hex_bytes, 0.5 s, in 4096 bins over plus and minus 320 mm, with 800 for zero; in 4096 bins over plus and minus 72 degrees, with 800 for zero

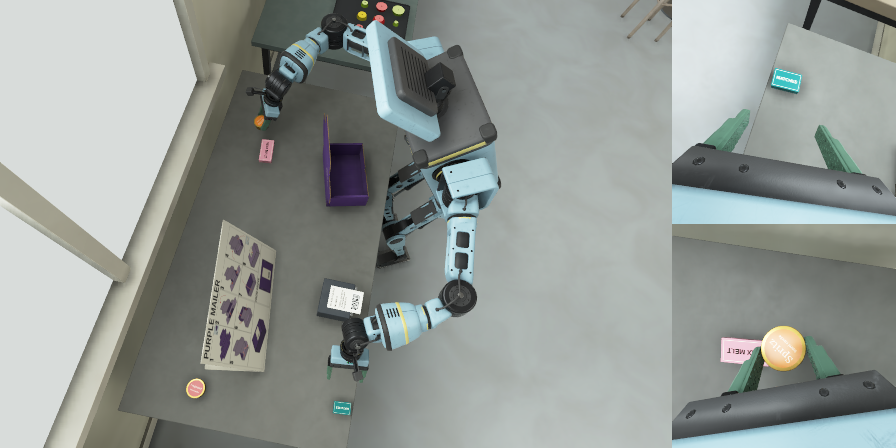R -164 1372 1009, -34 94 -8, -22 0 98, 57. L 156 1381 67, -4 87 -50, -100 1 9, 91. Base. Camera 1464, 8 92 39, 100 -9 0

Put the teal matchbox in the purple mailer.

8008008008008008008738F37E888E7F97FF8102B1800800800
